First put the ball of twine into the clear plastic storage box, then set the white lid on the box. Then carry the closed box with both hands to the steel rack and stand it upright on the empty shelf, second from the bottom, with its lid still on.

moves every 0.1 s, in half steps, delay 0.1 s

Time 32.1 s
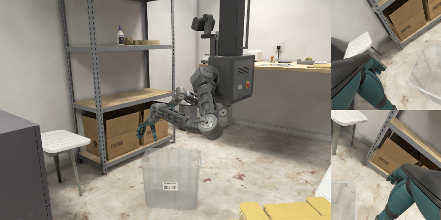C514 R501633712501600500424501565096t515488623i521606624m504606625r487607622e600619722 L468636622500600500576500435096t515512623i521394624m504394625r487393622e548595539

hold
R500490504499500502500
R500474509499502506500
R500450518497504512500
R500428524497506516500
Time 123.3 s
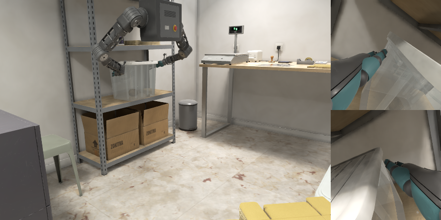C514 R462559917432551447440503580030t556604575i527643597m504654602r482645598e543515844 L404561835541542581587508452030t555396574i527357597m504347601r482355598e387511703

R494510499495500506500 L504478478498516523500
R496510500496500505500 L502478477496516522500
R496510500494500504500 L502478477496516522500
R496510500494500504500 L502478477498516523500
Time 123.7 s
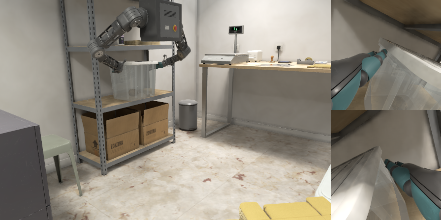C514 R460561917430545445440504580030t556604575i527643597m504654602r482645598e538516844 L405556829542553574577523440030t556396574i527357597m504347601r482355598e379502699

R494510499494500504500 L503478475498516523500
R496510500494500504500 L503476475498516523500
R496508500496500505500 L502478477498516523500
R496508500496500505500 L502478477498516523500
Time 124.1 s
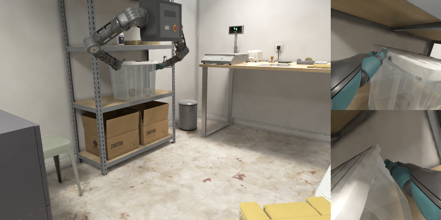C514 R459563917429541443439506579030t556604575i527643597m504654602r482645598e536516845 L405552824540561569566533433030t556396574i527357597m504347601r482355598e376497697

R496510500494500504500 L504478478496516522500
R494510499494500504500 L503478479496516522500
R495508497496500505500 L504480482498516523500
R495508497496500503500 L507484490499514521500
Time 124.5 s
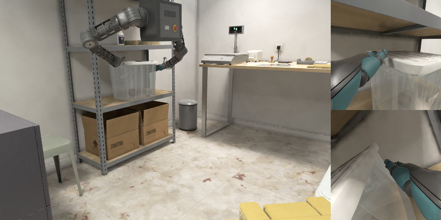C514 R458565917428536441439507579030t556604575i527643597m504654602r482645598e532516846 L406548819536569563551542425030t556396574i527357597m504347601r482355598e371488694

R494506495497500501500 L510488503498512519500
R493502492 L515490516498512519500
R492500489499500502500 L517492526498514519500
R492502489 L518494533498512519500
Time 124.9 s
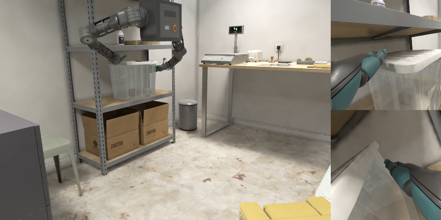C514 R457566915427534440439508579030t556604575i527643597m504654602r482645598e531517846 L408545819531575558536547420030t556396574i527357597m504347601r482355598e369481698

R490502489 L519494534497512516500
R492500489 L515496529498510514500
R495500493 L510498520499506511500
R497502496 L506498510499502506500
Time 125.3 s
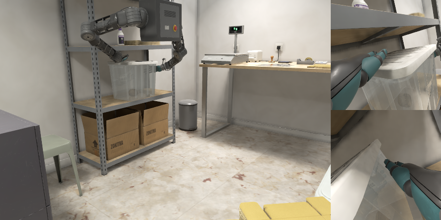C514 R455566913427533440439508579030t556604575i527643597m504654602r482645598e532518844 L411544826526580554523549416030t556396574i527357597m504347601r482355598e369476708

hold
hold
hold
L500502500
L500506500
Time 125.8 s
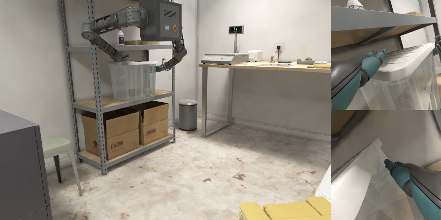C514 R455567913427533440439508579030t556604575i527643597m504654602r482645598e532519844 L412544827524581553520550416030t556396574i527357597m504347601r482355598e369474710

L500510500
L500510500
L500510500
L500512500
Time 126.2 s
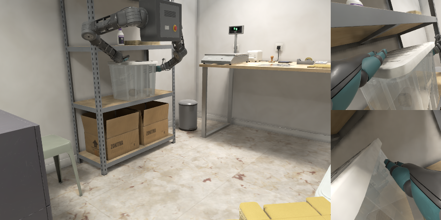C514 R455566913427533440439508579030t556604575i527643597m504654602r482645598e532519844 L412546827524581554521550416030t556396574i527357597m504347601r482355598e370476710

L501514498
L499512497
L498512499
L498514499
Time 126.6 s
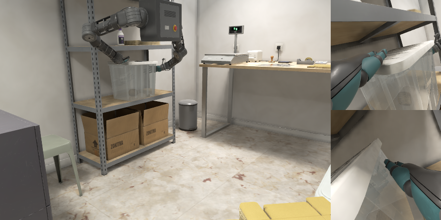C514 R455566913427533440439508579030t556604575i527643597m504654602r482645598e532519844 L412548827524581554520550416030t556396574i527357597m504347601r483354595e370478710

L501514498r498503504
L501516498r497504505
L501516498
L501518498r496505507
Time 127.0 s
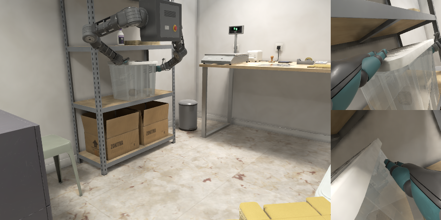C514 R455566913427533440439508579030t556604575i527643597m504654602r482645598e532519844 L412550827523581555520551416030t556396574i527357597m504347601r485350591e371480709

L499520497r495506508
R501500498 L499520497r495507509
L501518498r495509511
L501516498r495509511
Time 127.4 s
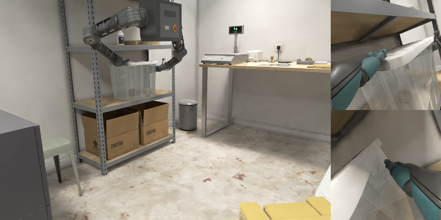C514 R455566913427533440439508579030t556604575i527643597m504654602r482645598e532519844 L411552827523580555520551416030t556396574i527357597m504347601r484350591e371483709

L501514498r496510511
Lr496510511
L501510498495500496500r496511512
Lr496512513
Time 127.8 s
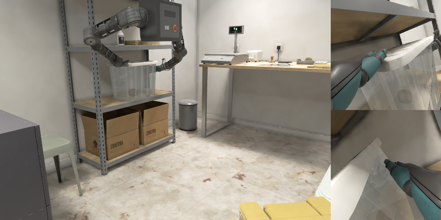C514 R454566913427533440439507579030t556604575i527643597m504654602r482645598e532519843 L412553827523580555520552417030t556396574i527357597m504347601r482351592e372484709

R502500501 Lr496513513
R510498511 Lr496514514
R522494524 Lr496515514
R531488524505500498500 Lr496514514
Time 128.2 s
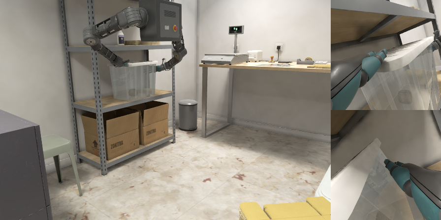C514 R455566914427533440439508579030t556604575i527643597m504654602r482645598e531518844 L411553827523580555519552417030t556396574i527357597m504347601r482352593e372484709

R535482515511500496500 L503512495
R537476498516498494500 Lr496514513
R536472484523496493500e568496475 Lr496514514
R538468476526496492500e576494466
